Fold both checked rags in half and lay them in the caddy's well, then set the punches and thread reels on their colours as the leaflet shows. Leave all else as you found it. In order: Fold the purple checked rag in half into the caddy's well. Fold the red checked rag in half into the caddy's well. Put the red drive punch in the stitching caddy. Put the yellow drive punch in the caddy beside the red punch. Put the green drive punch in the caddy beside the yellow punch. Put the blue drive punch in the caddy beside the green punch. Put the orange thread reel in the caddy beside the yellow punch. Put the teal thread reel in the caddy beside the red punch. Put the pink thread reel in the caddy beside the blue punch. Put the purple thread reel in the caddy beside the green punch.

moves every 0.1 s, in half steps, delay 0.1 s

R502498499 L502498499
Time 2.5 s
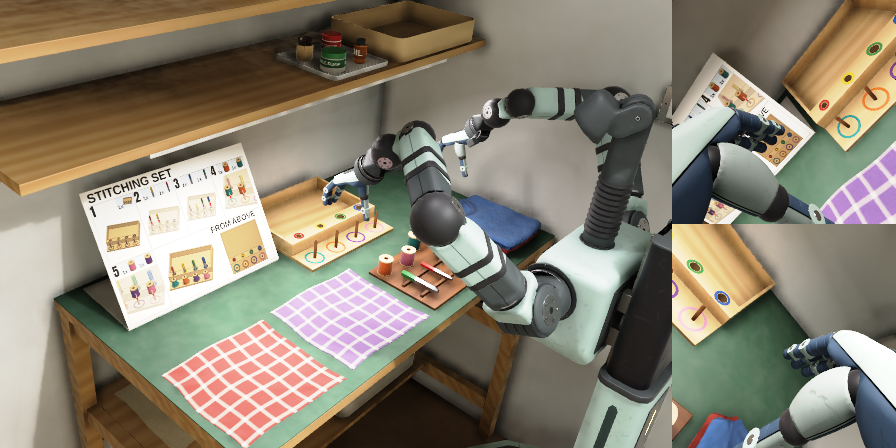C531 R589693650501600500427500569081t513490603i518589604m503590605r489590602e674637631 L523687579500600500572500431081t513510603i518411604m503411605r489410602e556644497

hold
Li501500500r500509501
Lm501500500r500536496
Li502500500m502500500r502554473
Lr502544457
Lr502520462
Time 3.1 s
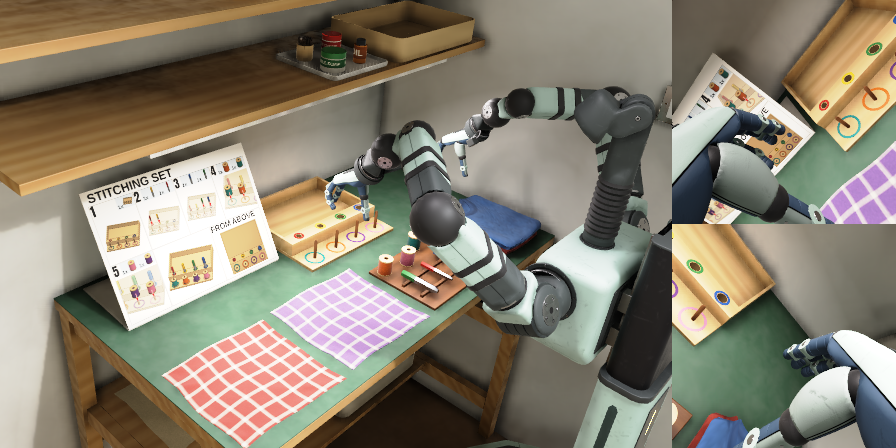C531 R589693650501600500427500569081t513490603i518589604m503590605r489590602e674637631 L523687579500600500572500431081t513510603i519411604m504411605r489447596e556644497

hold
Lr500501494
Lr500499496
hold
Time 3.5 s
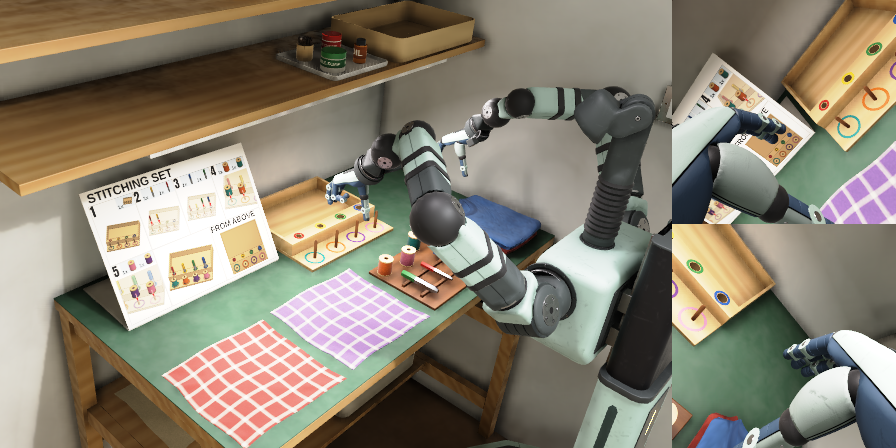C531 R589693650501600500427500569081t513490603i518589604m503590605r489590602e674637631 L523687579500600500572500431081t513511603i520411604m505411605r491467559e556644497

Ri501500500r500491501
Rm501500500r500464495
Ri502500500m502500500r502446473
Rr502457456
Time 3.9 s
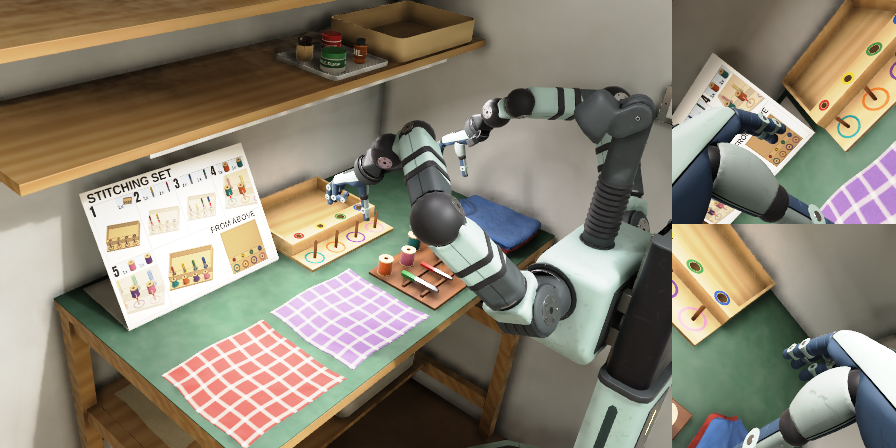C531 R589693650501600500427500569081t513490603i518589604m504590605r489576603e674637631 L523687579500600500572500431081t513511603i520411604m505411605r491466556e556644497

Rr502481461
Rr501497479
hold
Rr500500497
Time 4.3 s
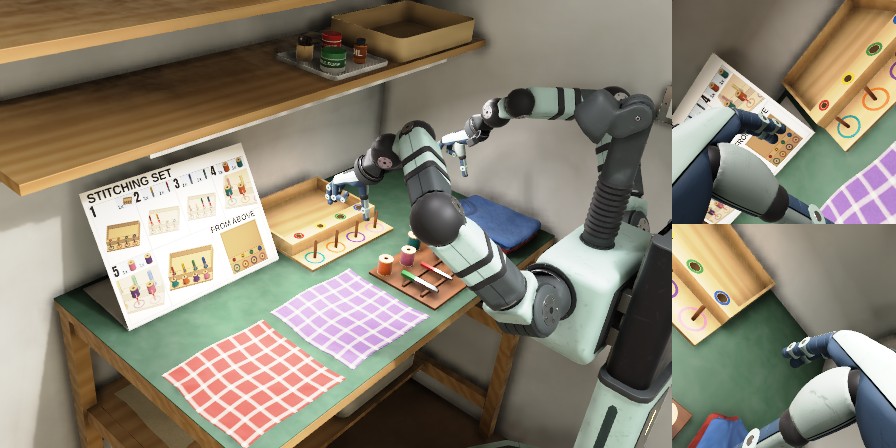C531 R589693650501600500427500569081t513489603i520589604m505590605r491534558e674637631 L523687579500600500572500431081t513511603i520411604m505411605r491466556e556644497

B500503500
B500511500
B499522500
B499534500
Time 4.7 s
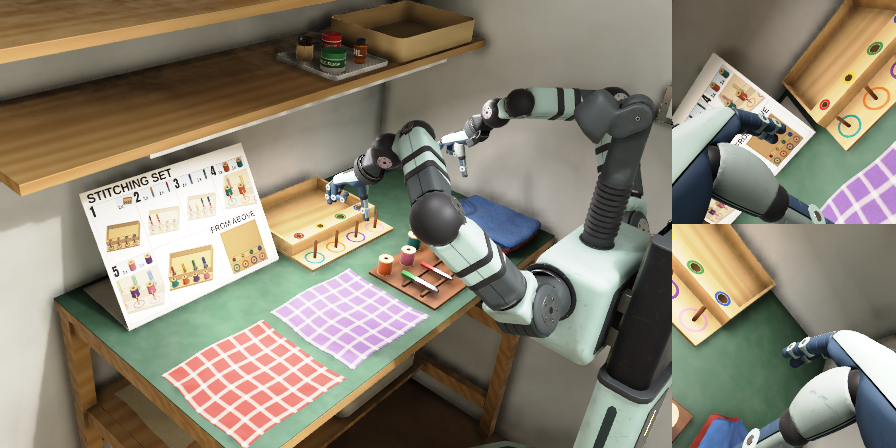C531 R588694650500600500427500569081t513489603i520589604m505590605r492534555e673637629 L523687578500600500572500431081t513511603i520411604m505411605r491466556e554644495

B499544499
B499551499
B499556500
B499560500
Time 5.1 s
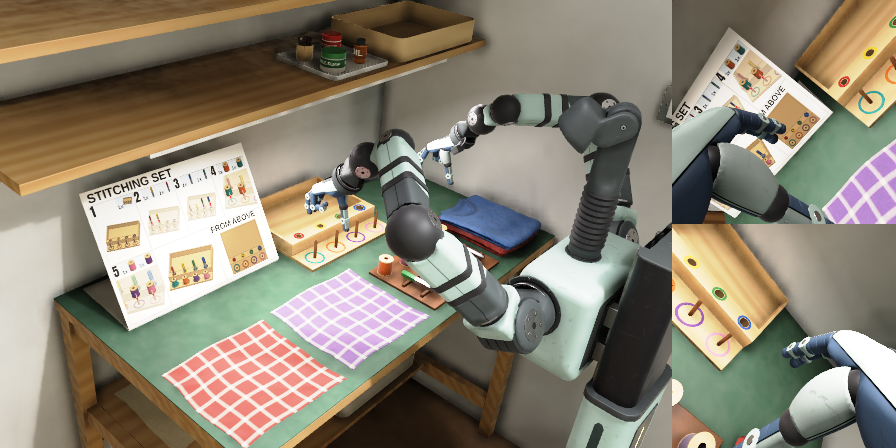C531 R576693635501600500427500569081t513489603i520589604m505590605r492534555e661637616 L510687564500600500572500431081t513511603i520411604m505411605r491466556e542644482

B498563499
B498562499
B499560500
B499555500
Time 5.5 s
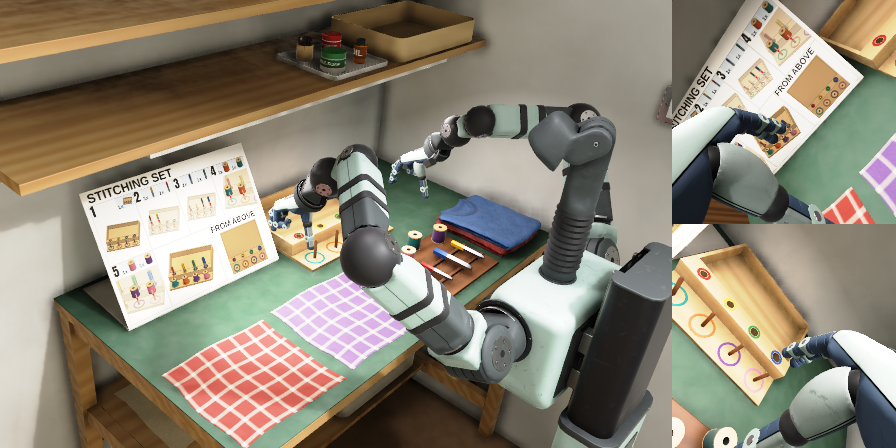C531 R558693616501600500428500569081t513489603i520589604m505590605r492534555e643637596 L492687544500600500572500431081t513511603i520411604m505411605r491466556e524644462

B499549499
B499541499
B499532500
B499522500
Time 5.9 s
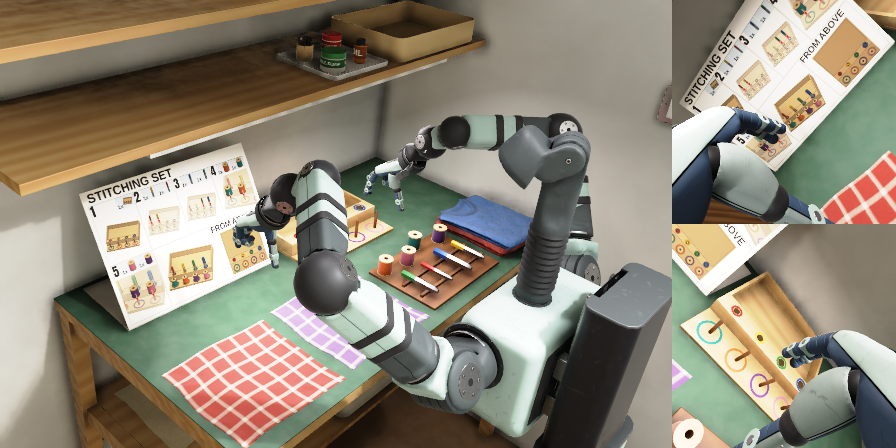C531 R543693599501600500428500569081t513489603i520589604m505590605r492534555e629637580 L477687528500600500572500431081t513511603i520411604m505411605r491466556e509643447

B500511500
R505500502
hold
hold
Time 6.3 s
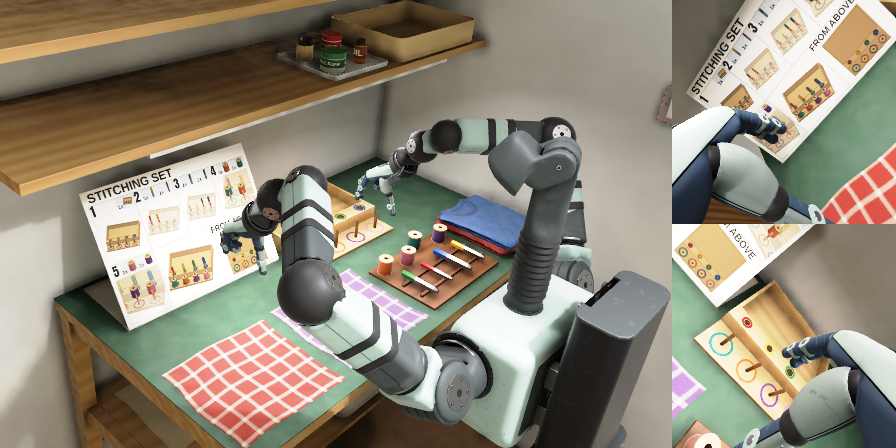C531 R539693595501600500428500569081t513489603i520589604m505590605r492534555e625637575 L473687523500600500572500431081t513511603i520411604m505411605r491466556e505643442

hold
hold
hold
hold
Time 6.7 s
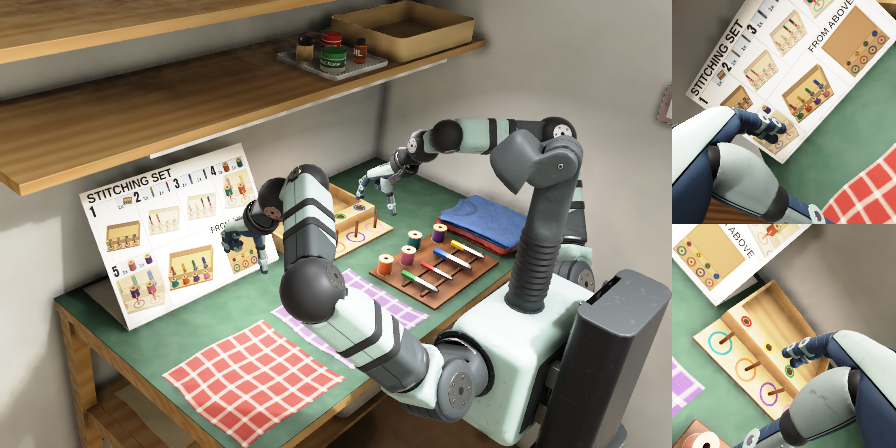C531 R539693595501600500428500569081t513489603i520589604m505590605r492534555e624637575 L473687524500600500572500431081t513511603i520411604m505411605r491466556e505644442

hold
R504506494t500501500i500499500m500499500 L512508504t500499500i500501500m500501500
R503514486i500497501m500498500 L522518507i500503501m500502500
R504524477t500503501i500496501 L535530512t500497501i500504501
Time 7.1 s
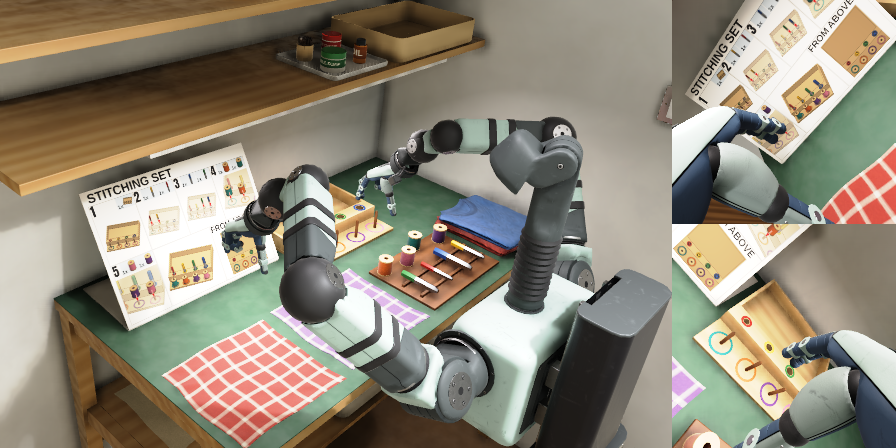C531 R539694595501600500428500569081t513490603i520588604m505589605r492534555e624637575 L474688524500600500572500431081t513510603i520412604m505411605r491466556e505644442

R506532472t500504501i500496501 L546538519t500496501i500504501
R507538469t500504501m500496500 L553544520t500496501m500504500
R507538469t500510502i500497501 L553544520t500490502i500503501r500500499
R507536469500502500500t500502500i500499500m500499500 L551544521t500498500i500501500m500501500
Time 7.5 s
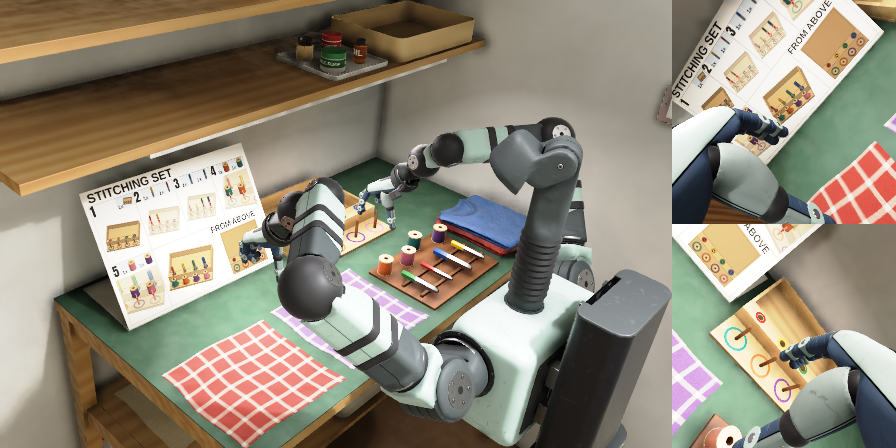C531 R540701589501600500428500569079t513494604i520584606m505587605r492534555e624638576 L483696528500600500572500431079t513506604i520416606m505413605r491466556e504644444

R507534469t500503500i500496500m500498500 L550544519t500497500i500504500m500503500
R507536467t500501499m500495500 L550544519t500499499m500505500
R507536467t500503500 L551544521500502500500t500497499i500503499r500500501
R507538469t500503500i500497500m500495500 L551544521t500497500i500503500m500505500
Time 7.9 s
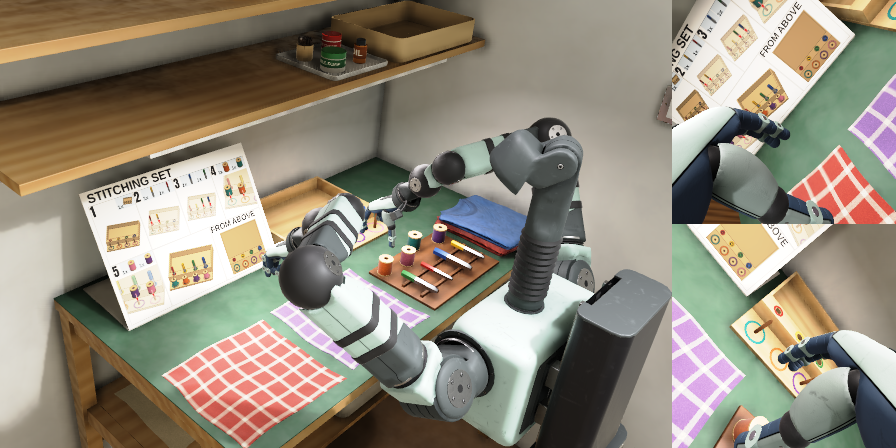C531 R541709583501600500428500570070t513499605i520580606m505583605r492534555e622638576 L494706532500600500572500431070t513501605i520420606m505418605r491466555e504643450

R507538469t500504500m500495500 L551546521t500494501i500502500r500501500
R506536470t500504500i500497500m500495500 L548546520t501478499i500510500m500511499r500500498e501504551
R506540472t500504500i500497500m500495500 L545548517t500497500i500502500m500502500r501500500e501508553
R505548479t500502500m500497500 L532552511t500501500m500502500e497512548
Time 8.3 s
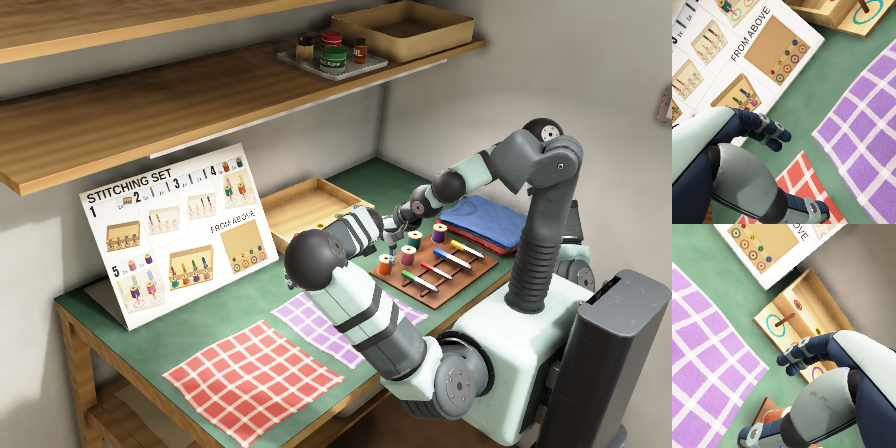C531 R542717576500600500428500570061t513503605i520577606m505577605r492534555e618638576 L504716537500600500572500430056t513493605i520425606m505424605r491466555e505643461

R501556487500502500500t500505500i500499500m500497500 L520558507t499508500i500498500r500500501e493518543
R500550496t501518499i500493500m500491499r500500498 L510550503
R501536497t500499500i500499500m501500500r500500501 L504536499
R503516497m500503500r500500501 L501518497
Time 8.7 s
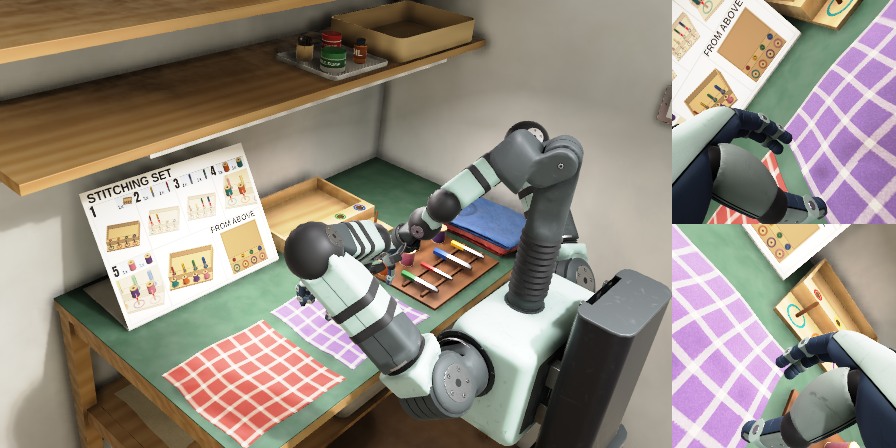C531 R543728573501600500429501570050t513510605i520573606m505571605r492534555e611641577 L509728539500600500572500430056t513494605i520426606m505426605r492466555e505646470

R504504499t499491500r500500501 Li500501500
Rm500502500
L502498499
hold
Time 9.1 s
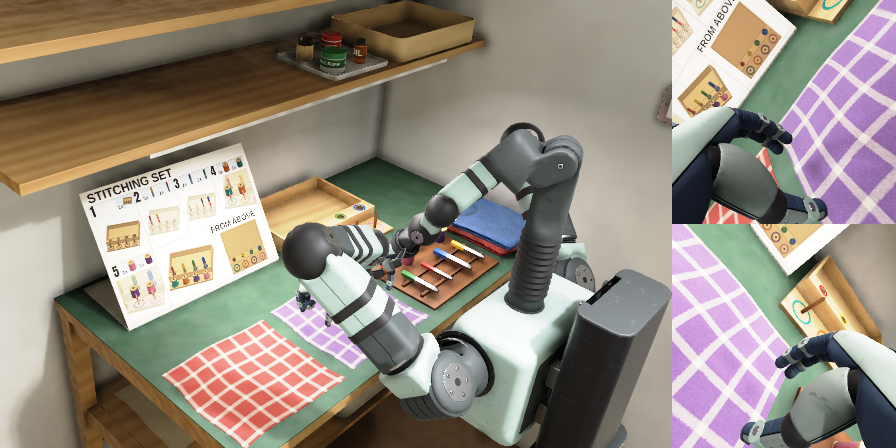C531 R543731573500600500429500570056t513505605i520574606m505574605r492534556e610642577 L509730539500600500571500430056t512495605i520426606m505426605r492466555e504647471

hold
R501498497
L504496499
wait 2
R502498499
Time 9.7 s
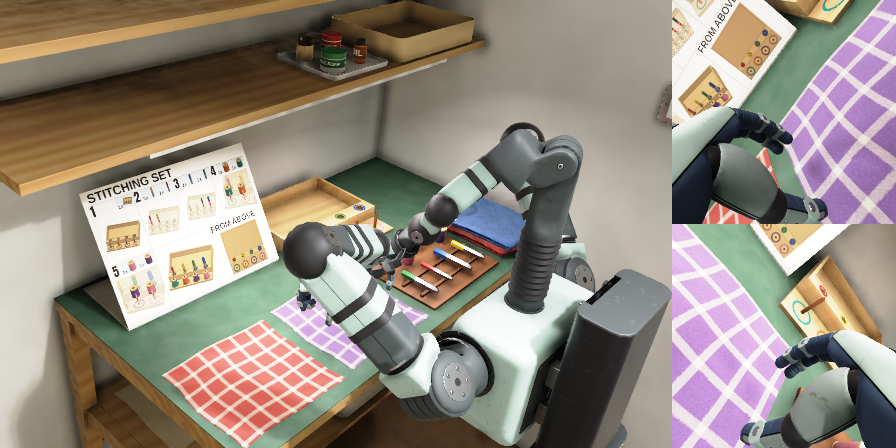C531 R543730573500600500429500570056t512505605i520574606m505574605r492534556e610642577 L510730539500600500571500430056t512495605i520426606m505426605r492466555e504646471

hold
R504510499501500502500 L502510499
R504530500e485522517 L507532502
R506546504 L508544503501502502500
R504550505 L505546502
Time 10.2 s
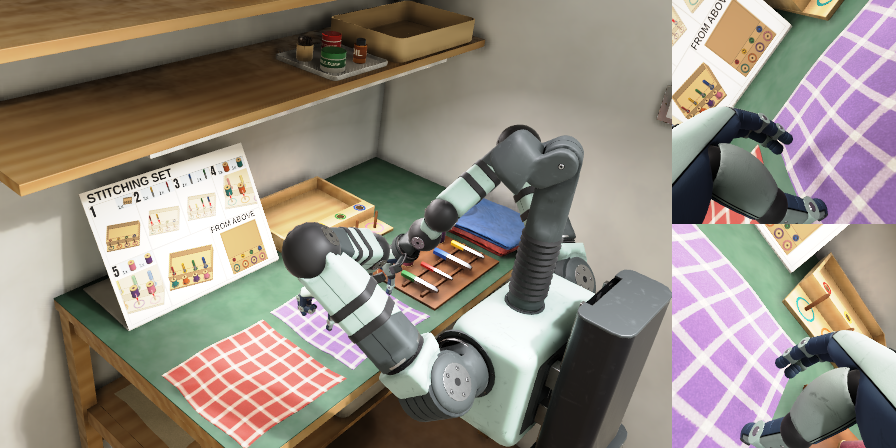C531 R543735573500600500429500570056t512505605i520574606m505574605r492534556e608644578 L510735539500600500571500430056t512495605i520427606m505426605r492466555e504648473

R503540501 L502540499
R503526497 L502526499500500500500
R503514497 L504514499
L503510497
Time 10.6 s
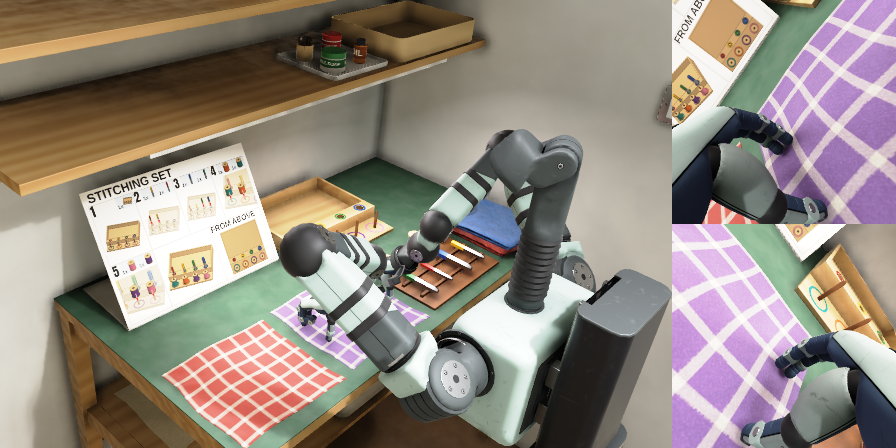C531 R544742574499600500429499570056t512506605i520574606m505574605r492534556e604648581 L511741540500600500571501430056t512495605i519427606m505426605r492466555e503651478

Rt501499500i501499499
R502510499 Lt501501500i501500500
Rt501499500 Lt502501500
R502508499m500499501
R504504499 L501506497t502501500
R504502499t501504500i499495500m500496500 L501504497t501497500i500503500m500504501
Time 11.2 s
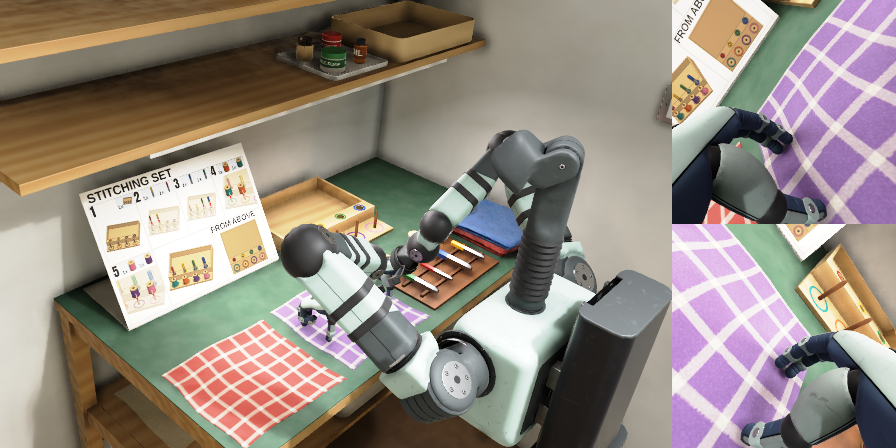C531 R544742574500600500429500570056t512505604i520573605m505574605r492534556e604649581 L511741540500600500571501430056t512495604i520426605m505426605r492466555e503652478

Rt500507500i499492500m500493500 Lt501493500i500506500m500507500
Rt500510500i500489500m500490500 Lt500490500i500509500m500510500
Rt500512500i500489500m500491500 Lt500488500i500511500m500509500
R501502497t500512500i500490500m500502500 Lt501500500i500512500m500498500
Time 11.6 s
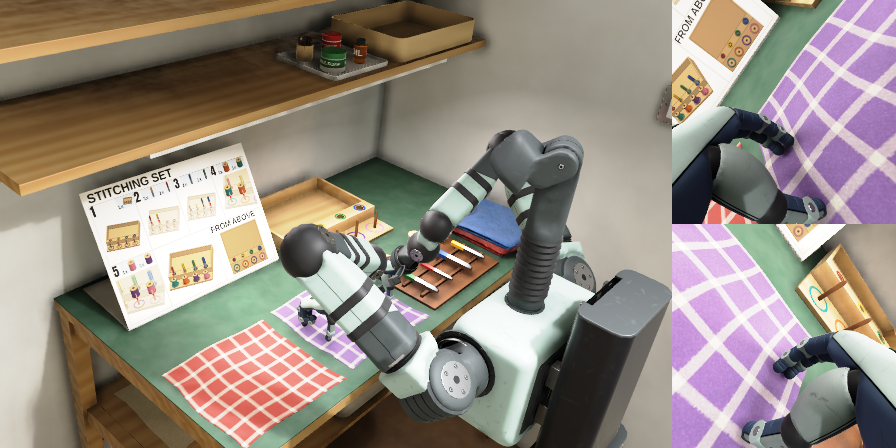C531 R544742574499600500429499570048t512507604i520565605m505571605r492534556e604648581 L511741540499600500571501430051t512493604i520430606m506429605r492466555e503651478

Rt500504500i500496500 Li500512500
Rt500499500m500501500 Lt501483497i499508498m500509498r500500499
Rt502516497i499495498m500490498r500500499 Lt503465491i498515496m499521495r500500497
Rt504534490i498486496m499481496r500500497 Lt505455481i497523492m499527491
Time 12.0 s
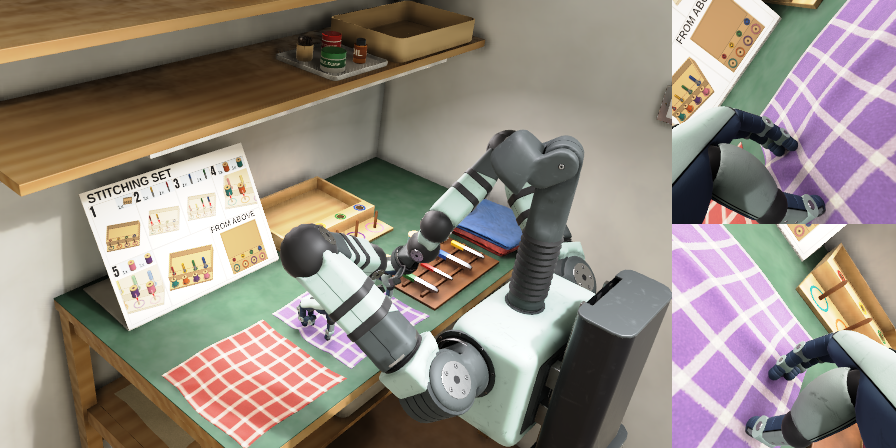C531 R544742573500600500429500570041t512511605i520557605m505571605r492534556e604648580 L510741540499600501571501430043t513489604i520437606m506431605r492466555e503651478

Rt506546481i498480493m499476493 Lt504465482i498523492m499521492
Rt505537481i498482493m499481493 Lt502481490i498517494m499514495r500500498
Rt503519490i498485495m500486496r500500498 Lt502485493i498515495m500511497r500500498
R502498499t499480508i501510503m501507505r500500503 Lt501487495i499514496r500500498
